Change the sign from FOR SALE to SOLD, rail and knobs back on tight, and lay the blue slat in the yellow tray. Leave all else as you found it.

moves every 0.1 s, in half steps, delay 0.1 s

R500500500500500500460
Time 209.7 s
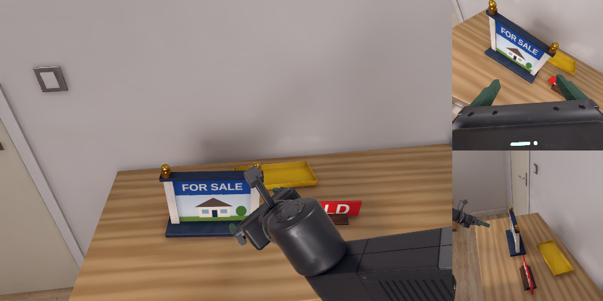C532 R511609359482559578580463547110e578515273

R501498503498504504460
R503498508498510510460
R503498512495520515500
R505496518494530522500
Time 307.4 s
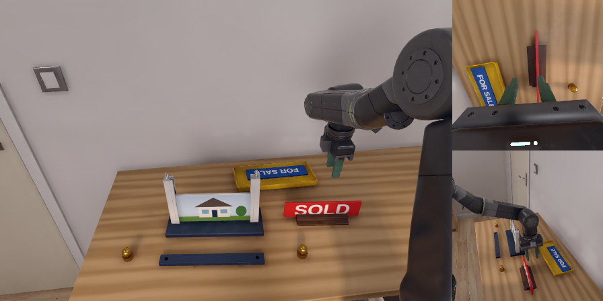C532 R577627414507600506500506400038e565527329

R517490479
R506496492
hold
hold
R492516498499500502500
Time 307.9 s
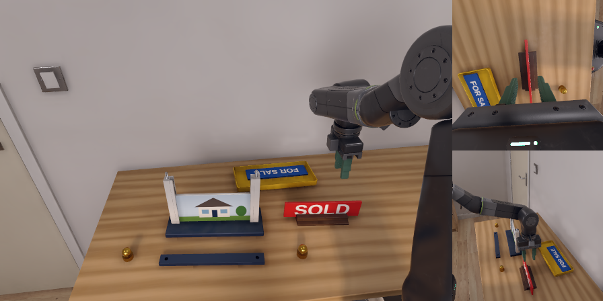C532 R579626410509600500499500400038e566526327

R481536498499500506500
R470560497500502509500
R466574497501502512500
R468588498500500509500
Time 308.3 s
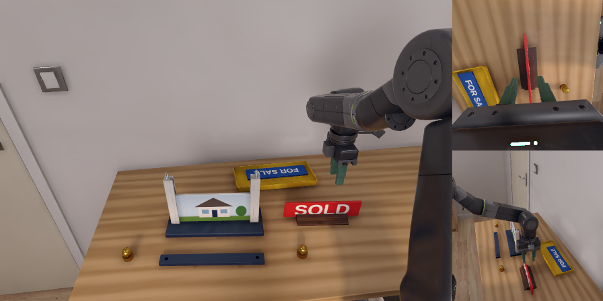C532 R575635410504600500498500400038e565529332

R478588499499500506500
R488576497
R496560498
R499546497502500501500
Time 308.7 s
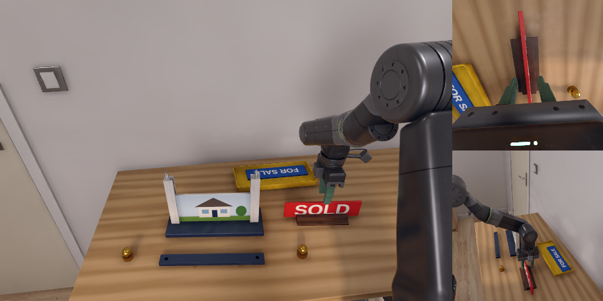C532 R571651410500600499498499400038e563534339

R501536498
R501518498
hold
R501498498
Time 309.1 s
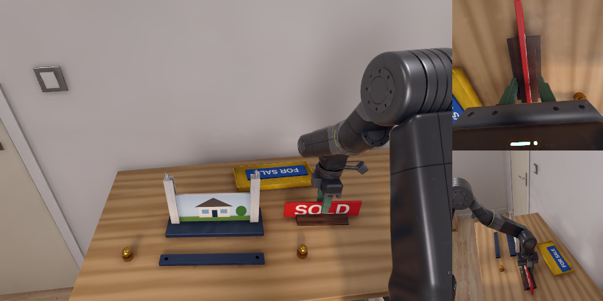C532 R571659410500600500498500400038e563537343

R501500498500500500462
hold
hold
hold
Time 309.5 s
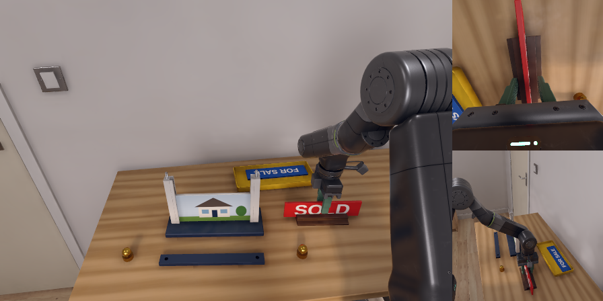C532 R571659410500600500498500400038e563537343

hold
hold
hold
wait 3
R501478498
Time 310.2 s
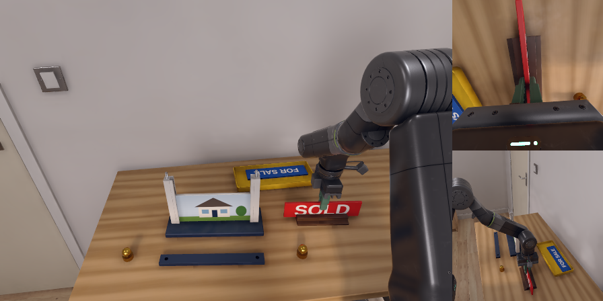C532 R571659410500600500498500400007e563537343

R501458498
R501432498
R499414497
R498398499
